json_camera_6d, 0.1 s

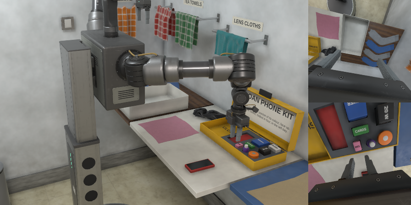R 379 160 1564, -1 92 40, 44 36 -82, 31. L -65 -487 1977, -1 92 39, -43 -36 83, 110. Base. Camera 1648, 1 -92 -39
{"right": {"position": [0.379, 0.160, 1.564], "rotation": [0.898, -0.169, 0.406, 0.440, 0.359, -0.824], "gripper": 0.031}, "left": {"position": [-0.065, -0.487, 1.977], "rotation": [-0.904, 0.162, -0.395, -0.427, -0.358, 0.830], "gripper": 0.110}, "base": [0.000, 0.000, 0.000]}

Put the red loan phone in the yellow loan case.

{"right": {"position": [0.376, 0.161, 1.563], "rotation": [0.898, -0.168, 0.407, 0.440, 0.360, -0.823], "gripper": 0.031}, "left": {"position": [-0.064, -0.487, 1.977], "rotation": [-0.904, 0.162, -0.395, -0.427, -0.358, 0.830], "gripper": 0.110}, "base": [0.000, 0.000, 0.000]}
